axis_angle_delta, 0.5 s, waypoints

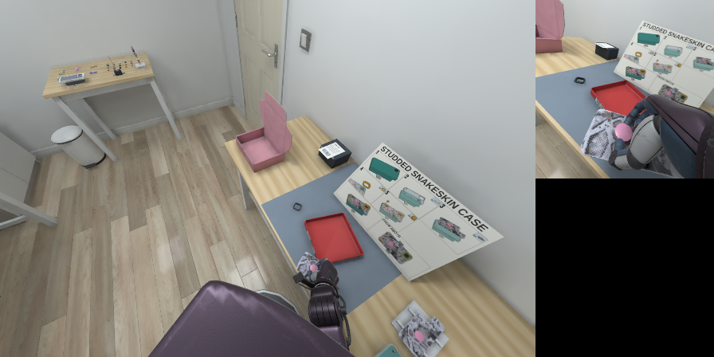R 308 -7 97, 10 36 -93, 96 -26 0, 13, tips 15 18 91, 15 52 92, 6 37 56, -8 35 50, -18 34 45. Base. Camera 112 44 771, 49 33 -80, 56 -83 0

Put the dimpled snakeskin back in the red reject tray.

position: -0.1 -0.3 0.0; rotation: 0.91 -0.41 0.04 0.2; gripper: 1.0; thumb: 0.0 0.1 -0.1; index: 0.1 -0.4 -0.2; middle: 0.0 0.0 -0.1; ring: 0.0 0.1 -0.1; little: 0.0 0.0 0.0
base: 0.0 1.2 2.0
